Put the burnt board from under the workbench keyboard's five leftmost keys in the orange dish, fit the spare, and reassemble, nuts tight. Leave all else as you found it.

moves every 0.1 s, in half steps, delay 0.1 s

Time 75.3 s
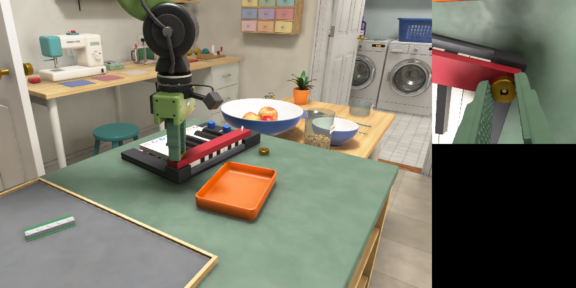C522 R482574398500600500487500401024e402427401

R500500500500418500500
R500500500500420500500
R500500500500420500500
R500500500498420500500
R500500500498418500500
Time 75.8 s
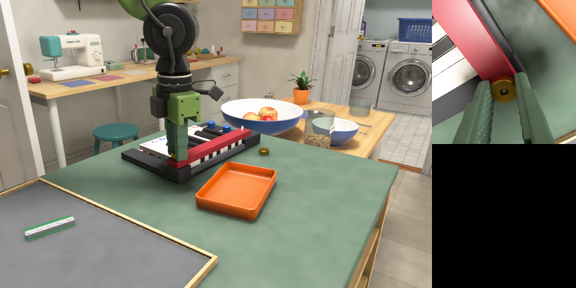C522 R482574398500600500560500420024e402427401

R500500500500418500500
R500500500500420500500
R500500500500420500500
R500500500500418500500
R500500500500418500500
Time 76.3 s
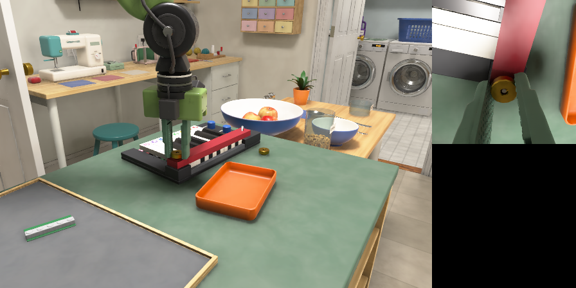C522 R481574398500600500599500485024e402427401

R500500500500420500500
R502500500500420500500
R502500500500420500500
R502500500500420500500
R502500500500418500500
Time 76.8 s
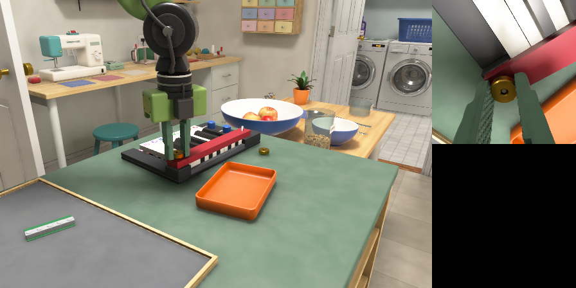C522 R481574398500600500581500558024e402427401

R502500500500418500500
R502500500500420500500
R502500500500430500500
R502500500500460500500
hold
